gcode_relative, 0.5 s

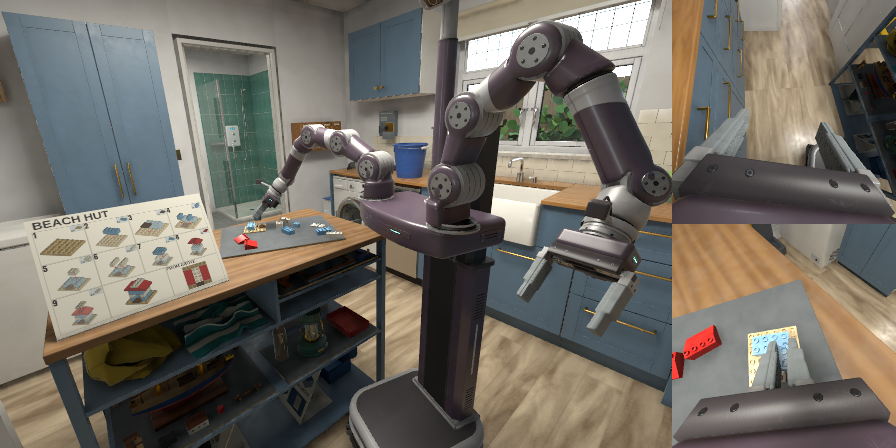R 414 -677 72, 67 -15 -73, -21 -98 0, 14. L 156 514 183, 67 3 -74, 1 -100 -3, 94. Base. Camera 623 759 464, -37 -88 -31, -91 40 -4

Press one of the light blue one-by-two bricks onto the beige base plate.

T1 G91 G1 X-1.6 Y0.7 Z-10.6 A0.5 B0.1 C0.0 S6.6
